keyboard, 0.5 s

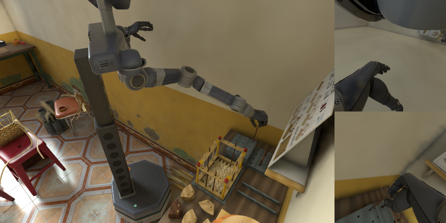R 492 765 826, 23 97 6, 97 -24 4, 9, tips 15 30 124, 16 58 125, 4 50 122, -10 41 66, -21 39 59. L -150 379 1333, 85 45 27, -52 73 44, 96, tips 15 12 123, 21 -106 124, 4 -106 125, -13 -107 122, -28 -104 102. Base. Camera 980, -3 62 79, 100 5 0

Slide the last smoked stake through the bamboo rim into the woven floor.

R> a3 f23 w2
